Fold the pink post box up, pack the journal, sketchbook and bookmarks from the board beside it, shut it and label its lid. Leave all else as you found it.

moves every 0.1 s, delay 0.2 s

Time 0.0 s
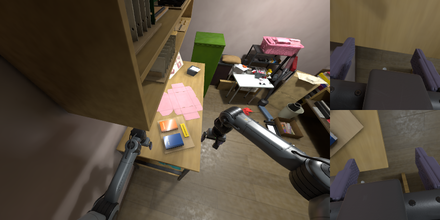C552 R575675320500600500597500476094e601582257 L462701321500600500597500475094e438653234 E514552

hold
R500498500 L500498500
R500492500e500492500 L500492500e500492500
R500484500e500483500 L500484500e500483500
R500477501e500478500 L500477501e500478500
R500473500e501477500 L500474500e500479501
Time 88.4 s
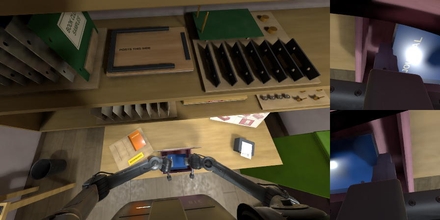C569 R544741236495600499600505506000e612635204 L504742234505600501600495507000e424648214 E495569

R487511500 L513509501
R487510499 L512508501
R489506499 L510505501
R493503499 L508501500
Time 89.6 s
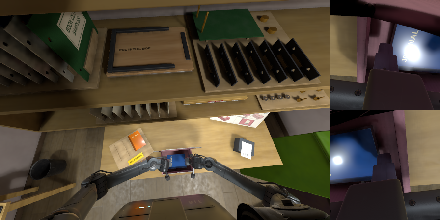C569 R546738236491600500599509507000e618631203 L502737233508600501599492507000e419647212 E495569

R501472489 L501472489
R500491496
L499500501
hold
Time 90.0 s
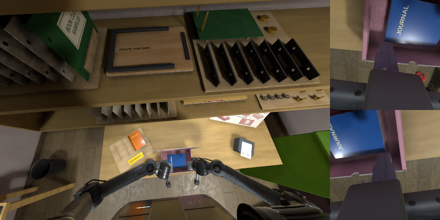C569 R546722231491600500599509507000e623626200 L503722228508600501599492507000e417647204 E495569

B500501499
B499507495
B497518486
B495531476
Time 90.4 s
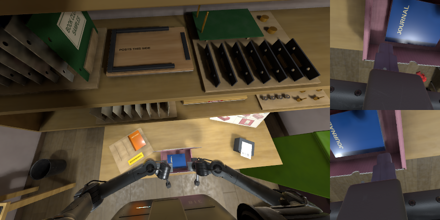C569 R546722231492600500599508507000e622626200 L503722228508600501599492507000e417647204 E495569

B494542467
B493551460
B492557455
B492561452
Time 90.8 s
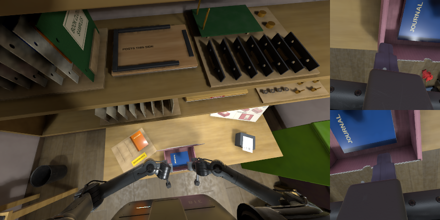C569 R546722231491600499599509507000e620626197 L503722228508600501599492507000e414647205 E495569

B492562451
B493560453
B493554457
B494547462
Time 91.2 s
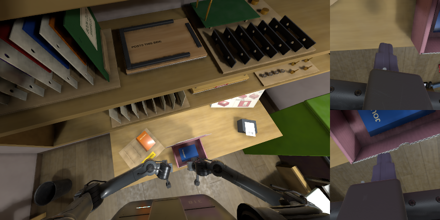C569 R546722231491600500599509507000e620626197 L503722228508600501599492507000e414647205 E495569

B495537470
B496526479
B498514489
hold
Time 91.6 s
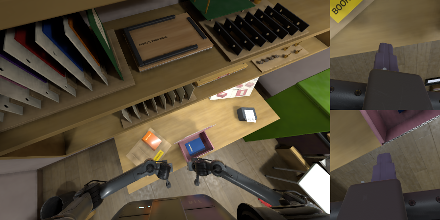C569 R546722231491600500599509507000e622626199 L502722228508600501599492507000e416647205 E495569

hold
hold
hold
hold
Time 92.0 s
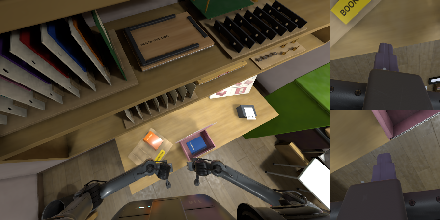C569 R546722231492600500599508507000e623626200 L503722228508600501599492507000e417647204 E495569

hold
hold
L499500504
L497501512501502501500
L494502523502505502500
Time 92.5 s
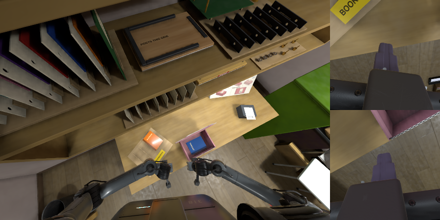C569 R546722231491600500599509507000e623626200 L503722228508600501599492507000e417647204 E495569

L490502536503507502500e505501505
L486501545503508503500e507502504
L481501551503510504500e509502506
L476500557503512504500e509502509
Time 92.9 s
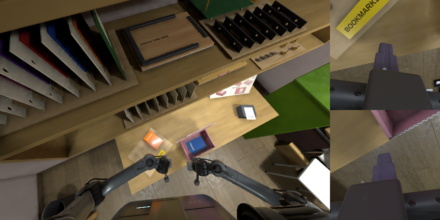C569 R546722231491600500599509507000e623626200 L499723241506600503600494499000e420647206 E495569

L470499558502513504500e509501510
L466498556501513504500e510501510
L463497551499514503500e511501510
L461497544498514502500e510501510
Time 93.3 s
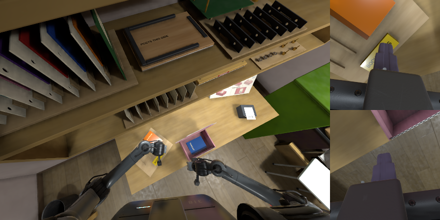C569 R546722231492600500599508507000e623626200 L488723265501600506598501480000e424648210 E495569

L461498537497514501500e509500509
L463499529497514500500e509500508
L466500521497513498500e508501507
L470500515497512497500e507501506
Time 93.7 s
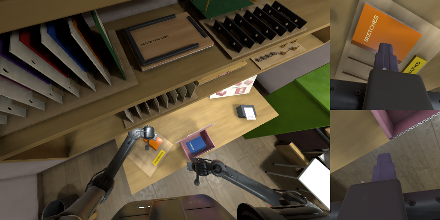C569 R546722231492600500599508507000e623626200 L471722284500600502592501460000e429648214 E495569

L476501510497510497500e507500505
L481502506497508497500e505499504
L486502502498507497500e504500503
L491501501499504498500e502500502
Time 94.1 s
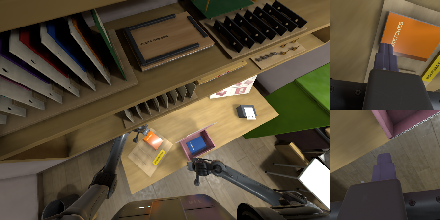C569 R546722231492600500599508507000e623626200 L459722290505600497583494445000e432648217 E495569

L496500500e501500501
L499500500500501500500
L500500500
hold
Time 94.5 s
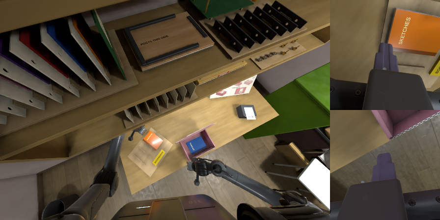C569 R546722231491600500599509507000e623626200 L456722290507600495580491441000e432648217 E495569

hold
hold
R475501493 L500505500
R450502488501499500500 L500509500
R439505496504491501500 L497511500
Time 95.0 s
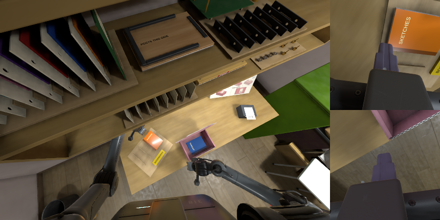C569 R545722231492600500599508507000e620628200 L456723290507600495580491440000e432648217 E495569

R444508512507483502500e470525538 L500511501
R451511529510477503500 L501510502
R456513538512473503500 L499510500
R460514543512471503500 L500511499
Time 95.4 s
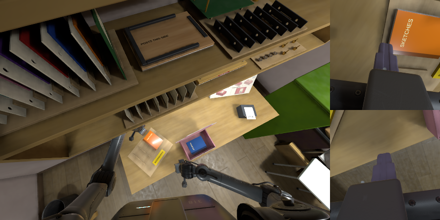C569 R520725232489599505596509525000e607639213 L456728290507600495580491440000e428648218 E495569

R462514544512472504500 L501511499
R466512540511475504500 L499510501
R471511534509478503500 L499509500500499500500
R478508526507483502500 L500506500
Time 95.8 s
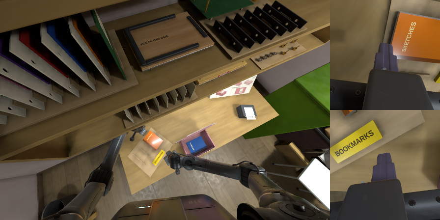C569 R503731251480596517577505564000e595642232 L455732290507600495580491440000e426647219 E495569

R485505518505489501500 L501504500
R492503509502494501500
hold
hold
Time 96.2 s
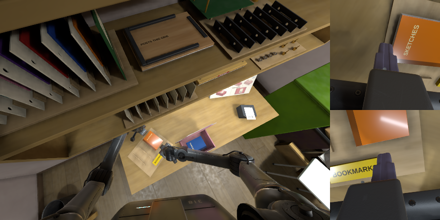C569 R494735261473594521560499580000e589642239 L455735290507600495580491441000e426647220 E495569

hold
R500511500 L502511498
R499522500e489502502 L504523497
R499523499e487503502 L503524497
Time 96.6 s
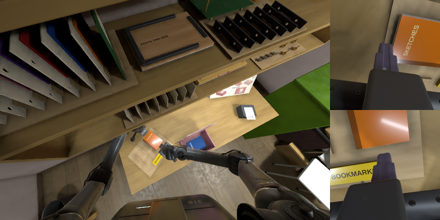C569 R494735262472594521560500580000e588643238 L455735290507600495580491441000e426647220 E495569

R499519501e489503501 L501518498
R499513501 L501512499
R498508501 L501508498
R496504503 L505504497
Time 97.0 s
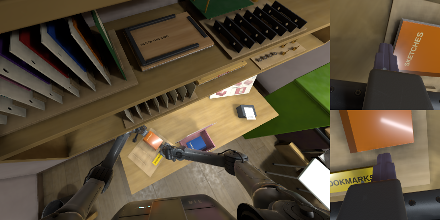C569 R493745262472594521560500580000e583644239 L457745289507600495580491441000e426646223 E495569

R493501505 L507502495
R492500507 L509500493
R490499508 L510500492
R489496508 L511500492
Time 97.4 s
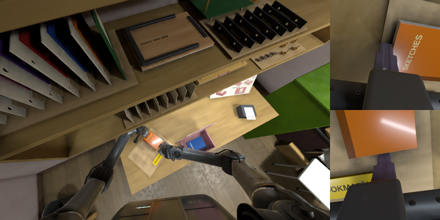C569 R492747263473594520560500580000e580644239 L458746288506600495580492441000e426646222 E495569

R489492508 L511498493
R489484509 L511491493
R489475509502500503500 L510482492498500498500
R493469510501494502500 L509475487498494497500
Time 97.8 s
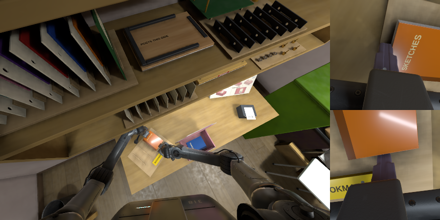C569 R492746263475595519559500580000e581644239 L458745288505600496581494441000e426647220 E495569

R497466510500487500500 L509472480498488497500
R500467506499483499500 L511474472498484497500
R502470500499483499500e510492513 L514477466498483497500
R504477494499483499500 L518484461498484497500
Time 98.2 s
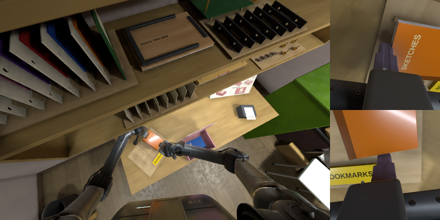C569 R495735263477596514548499588000e587642242 L458733284505600498588495453000e427649208 E495569

R505483490499483500500 L521490459499484496500
R504488487500483500500 L523495457499483496500
R504491485500482499500 L524497456499483496500
R503493484500482499500 L526498457499483496500
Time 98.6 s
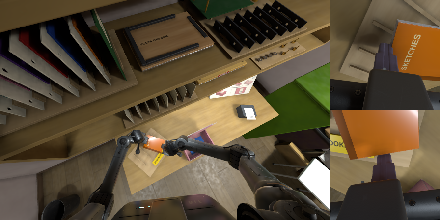C569 R502727259481598505524500597000e591639245 L461726268505600499597495477000e429649189 E495569

R502494483500483499500 L527498457499483496500
R502494482500483499500 L528497458500484495500
R501494482500482500500 L529497459501484495500
R500494480499482500500 L530496460501483495500
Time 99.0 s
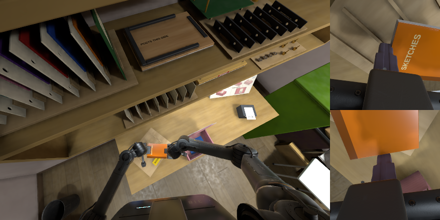C569 R509726251489599500497499600000e592638246 L467726250504600500600496504000e422644175 E495569

R500494479499483501500 L531496462501483495500
R498494477499482502500 L532495463501483495500
R497494478499483504500 L531495466502484495500
R493495484499490505500 L524495480502490495500
